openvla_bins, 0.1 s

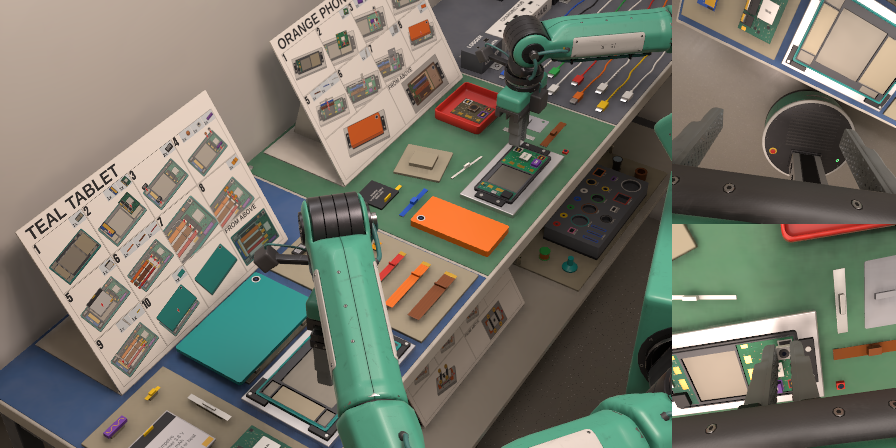R 338 -163 2087, 3 74 67, 57 -56 60, 12. L 7 156 1471, 4 75 66, 34 -63 70, 110. Base. Camera 1318, -4 -75 -66

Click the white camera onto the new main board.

128 129 128 128 128 128 22 128 128 128 128 128 128 255 128 128 128
